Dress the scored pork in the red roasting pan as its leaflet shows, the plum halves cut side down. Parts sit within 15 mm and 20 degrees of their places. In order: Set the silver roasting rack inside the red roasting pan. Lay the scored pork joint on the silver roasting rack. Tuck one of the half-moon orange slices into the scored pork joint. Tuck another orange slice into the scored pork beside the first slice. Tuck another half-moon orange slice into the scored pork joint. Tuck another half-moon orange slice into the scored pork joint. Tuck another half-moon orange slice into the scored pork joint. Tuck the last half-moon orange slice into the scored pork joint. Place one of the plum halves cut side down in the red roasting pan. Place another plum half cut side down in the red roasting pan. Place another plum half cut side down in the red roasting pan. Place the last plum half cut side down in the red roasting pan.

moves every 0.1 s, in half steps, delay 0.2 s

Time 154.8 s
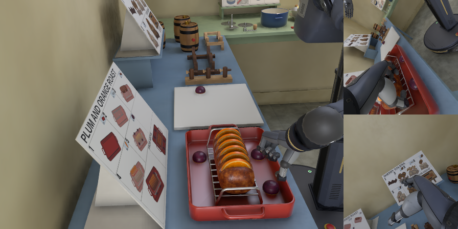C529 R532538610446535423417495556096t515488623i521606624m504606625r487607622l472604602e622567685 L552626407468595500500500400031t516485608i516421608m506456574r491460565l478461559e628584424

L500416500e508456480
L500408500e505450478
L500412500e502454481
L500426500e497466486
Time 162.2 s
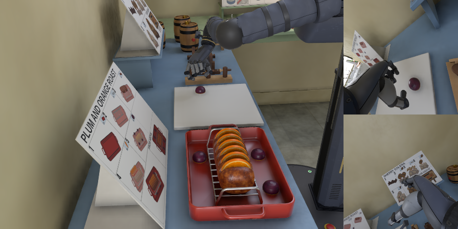C529 R532538611446535423417495556096t515488623i521606624m504606625r487607622l472604602e622567685 L519628551514597478583501555031t516485608i516421608m506456574r491460565l478461559e539566496

L500502498
hold
hold
hold
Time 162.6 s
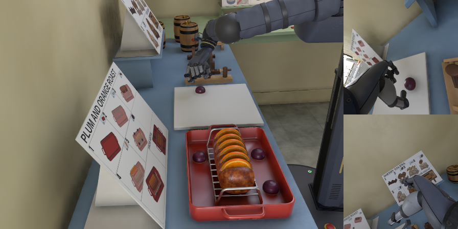C529 R532538610446535423417495556096t515488623i521606624m504606625r487607622l472604602e622567685 L519630552514597478583501556031t516485608i516421608m506456574r491460565l478461559e539563499

hold
hold
Le495480505
Le491454514
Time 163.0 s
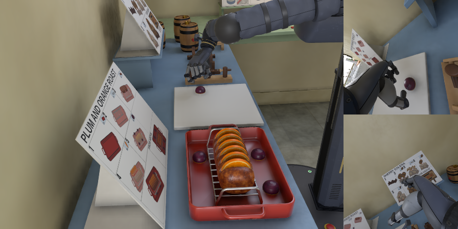C529 R532538610446535423417495556096t515488623i521606624m504606625r487607622l472604602e622567685 L519630552514597478583500556031t516485608i516421608m506456574r491460565l478461559e539563499

L500498502e490438521
Le493436524
Le497442523
Le499452523
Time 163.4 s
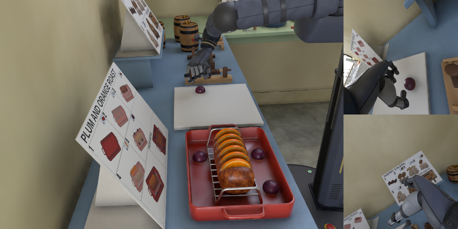C529 R532538610446535423417495556096t515488623i521606624m504606625r487607622l472604602e622567685 L519630552514597478583501556031t516485608i516421608m506456574r491460565l478461559e537552503

hold
hold
hold
hold
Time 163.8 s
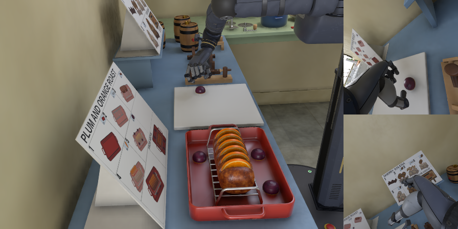C529 R532538610446535423417495556096t515488623i521606624m504606625r487607622l472604602e622567685 L519630552514597478583501556031t516485608i516421608m506456574r491460565l478461559e537546506

hold
L500512498
L501526496
L501536496502498500500
L500540498
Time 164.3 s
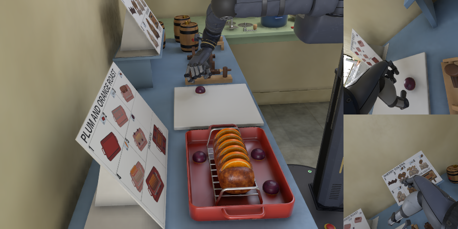C529 R532538610446535423417495556096t515488623i521606624m504606625r487607622l472604602e622567685 L519632552514597478583500556031t516485608i516421608m506456574r491460565l478461559e537548506

L500532498
L500520500
L502514500
L502512500
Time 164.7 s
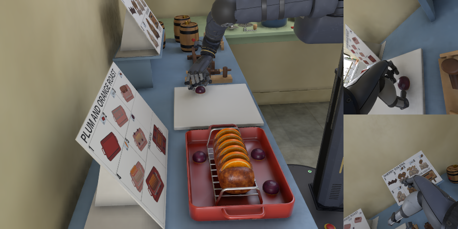C529 R532538610446535423417495556096t515488623i521606624m504606625r487607622l472604602e622567685 L519639551515597479582500557031t516485608i516421608m506456574r491460565l478461559e537552506

L500508500
hold
hold
hold
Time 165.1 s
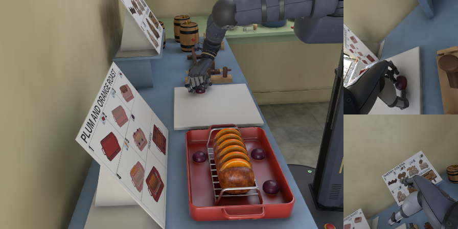C529 R532538610446535423417495556096t515488623i521606624m504606625r487607622l472604602e622567685 L519641551514597479583500556031t516485608i516421608m506456574r491460565l478461559e538554507

Lm500500501
hold
hold
Lt500496499i500505500
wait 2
Lt501495500i501505500
Lt501496500i501505500
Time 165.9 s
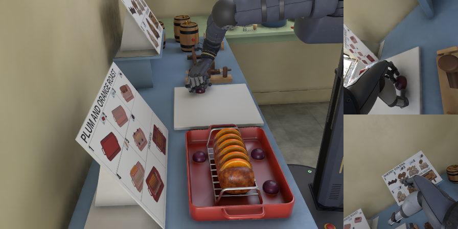C529 R532538610446535423417495556096t515488623i521606624m504606625r487607622l472604602e622567685 L519641552514597479583500556026t516482607i516425608m506457574r491460565l478461559e538554507

Li501505500
Lt500501499i500501499
Lt499499499i500503499m500500497r499499498l501500499
Lr500500497l501500497
Lt500497499m500500497
L500496500m500500497r500500497
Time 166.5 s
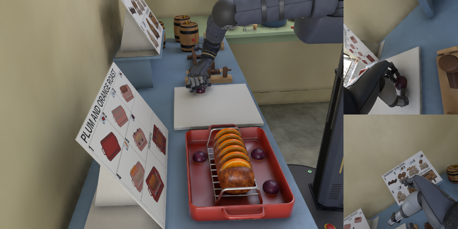C529 R532538610446535423417495556096t515488623i521606624m504606625r487607622l472604602e622567685 L519641551514597479583500556022t516480607i517429608m506456572r490460564l479461558e537554507

L500488500m500500497l500499498e500488500
L500482500m500500497e498482502
L500478500m500500497r500499499
L501474485
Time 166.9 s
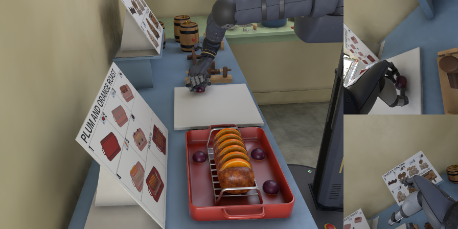C529 R532538610446535423417495556096t515488623i521606624m504606625r487607622l472604602e622567685 L519639552514597479583500556021t517479606i517428608m506456569r490460561l479460555e537551507

L496468462500498500500
L493470434500494498500
L492474410500488498500
L493478393500482498500e500474410
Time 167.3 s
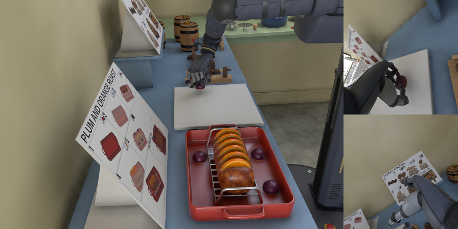C529 R532538611446535423417495556096t515488623i521606624m504606625r487607622l472604602e622567685 L518634546515597479582500557021t517479606i517428608m506456567r490459561l479460555e537548503

L492484389500478498500e508474414
L492486389498476498500e512478417
L492488391498476498500e518486414
L490486392498476498500e523486417
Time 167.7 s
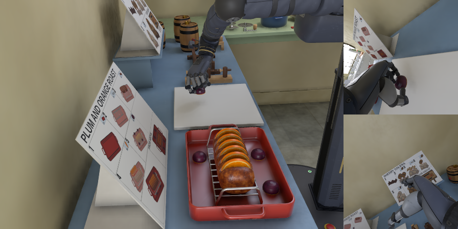C529 R532538610446535423417495556096t515488623i521606624m504606625r487607622l472604602e622567685 L517630524518597481573499568021t517479606i517428608m506456567r490459561l479460555e537542484

L492488389497476497500t500499500i501504498r499499499l500500499e527486420
L492488389499476496500e533486419
L490486390500476498500e537488420
L492488389498476498500e538490430
